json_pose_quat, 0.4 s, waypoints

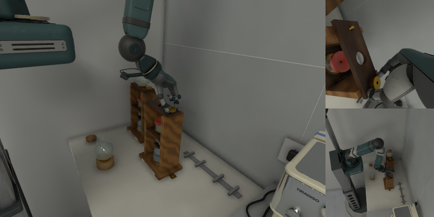R 408 -152 291, 4 -40 -92, 100 9 0, 18, tips 15 24 124, 15 70 125, 7 43 74. Base. Camera -14 -530 540, 64 65 -41, 72 -69 4
{"arm": {"position": [0.408, -0.152, 0.291], "rotation": [0.149, 0.659, 0.724, -0.137], "gripper": 0.018, "thumb": [0.015, 0.024, 0.124], "index": [0.015, 0.070, 0.125], "middle": [0.007, 0.043, 0.074]}, "base": [0.000, 0.000, 0.000]}

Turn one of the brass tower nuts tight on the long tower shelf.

{"arm": {"position": [0.408, -0.151, 0.291], "rotation": [0.156, 0.653, 0.728, -0.139], "gripper": 0.014, "thumb": [0.014, 0.028, 0.124], "index": [0.015, 0.066, 0.125], "middle": [0.006, 0.043, 0.074]}}
